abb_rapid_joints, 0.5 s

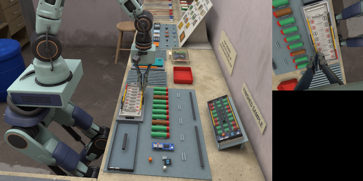R joints -26 17 -21 127 10 39 88, 394 43 856, -1 0 -100, -100 1 1, 2. Torso joints 282. Camera 439 -811 1421, -7 82 -57, 100 8 -1
MoveAbsJ [-25.7,16.8,-21.2,126.9,9.8,38.6,88.2], vmax, fine, tool0;
g_MoveTo 2.1;
Set_torso [281.9];

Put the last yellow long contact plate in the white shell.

MoveAbsJ [-25.4,17.5,-20.9,127.1,10.2,37.7,87.8], vmax, fine, tool0;
g_MoveTo 0.0;
